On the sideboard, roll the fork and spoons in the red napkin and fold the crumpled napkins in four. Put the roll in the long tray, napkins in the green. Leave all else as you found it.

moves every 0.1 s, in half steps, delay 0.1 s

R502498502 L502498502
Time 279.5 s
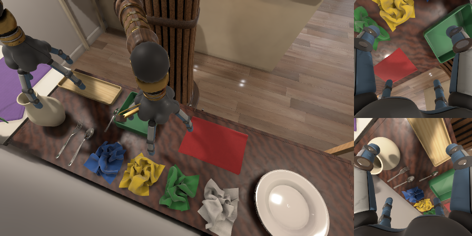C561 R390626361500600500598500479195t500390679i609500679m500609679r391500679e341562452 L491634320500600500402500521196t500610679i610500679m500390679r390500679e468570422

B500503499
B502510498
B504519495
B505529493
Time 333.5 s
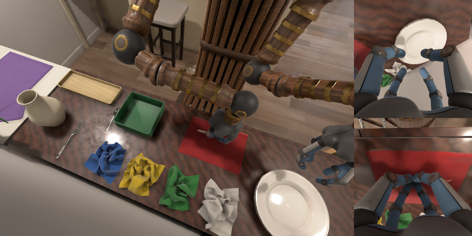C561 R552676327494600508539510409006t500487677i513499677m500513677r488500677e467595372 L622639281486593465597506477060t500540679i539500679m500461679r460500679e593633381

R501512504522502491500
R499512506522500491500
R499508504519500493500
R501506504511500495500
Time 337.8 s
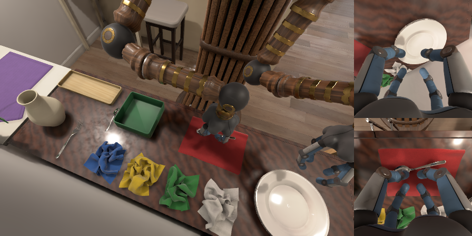C561 R545662326503600507540505408035t500473679i528500679m500527679r473500679e456592378 L622639281486593466597506477060t500540679i539500679m500461679r460500679e593633381

R417472497491500504500
R417486497e449478537
R415494497500500502500e451478538
R413498498e454480542
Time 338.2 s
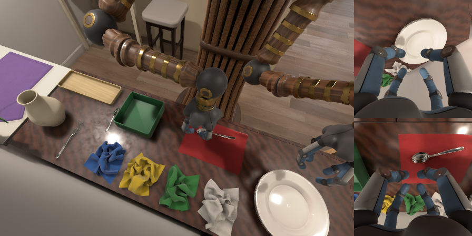C561 R527656325500600499540499408035t500473679i528500679m500527679r473500679e442587386 L622639281486593465597506477060t500540679i539500679m500461679r460500679e593633381

R414498500e457482543
R414498500e459482543
R414498500e462482542
R413498498e466480541
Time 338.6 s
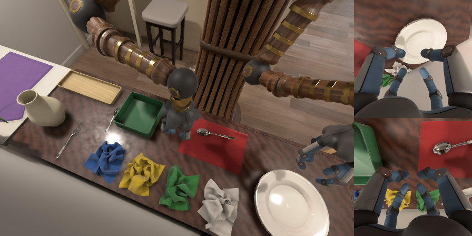C561 R507656325500600500540500408035t500473679i528500679m500527679r473500679e432583397 L622639281486593465597506477060t500540679i539500679m500461679r460500679e593633381

R415498497e468480540
R415498497e472482537
R411498498e472482537
R409498499e474482537
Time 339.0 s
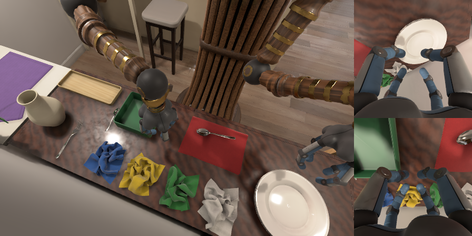C561 R487656324500600500540500408035t500473679i528500679m500527679r473500679e424578407 L622639281486593465597506477060t500540679i539500679m500461679r460500679e593633381

R411498498e479482534
R413498498e482482529
R416498499e484484526
R416498499e485484524
